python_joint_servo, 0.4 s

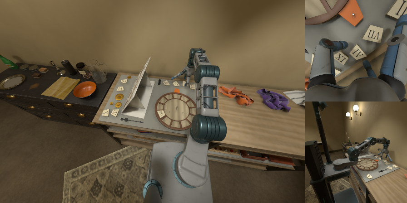R joints 15 -19 60 47 -1 74 2, 746 -9 896, -1 0 -100, 100 4 -1, 69, tips 0 -44 157, 124 0 139, 0 44 158, -124 0 139. Torso joints 590. Base. Head 10 55. Camera 11 175 1556, 57 10 -82, 17 -99 0
arm.servo_j([0.264, -0.325, 1.050, 0.815, -0.015, 1.289, 0.034])
arm.gripper.move(0.069)
arm.move_thumb(0.000, -0.044, 0.157)
arm.move_index(0.124, 0.000, 0.139)
arm.move_middle(0.000, 0.044, 0.158)
arm.move_ring(-0.124, 0.000, 0.139)
torso.move(0.590)
base.move(0.000, 0.000, 0.000)
head.move(0.166, 0.960)

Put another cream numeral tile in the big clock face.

arm.servo_j([0.192, -0.219, 1.162, 0.631, 0.013, 1.342, 0.074])
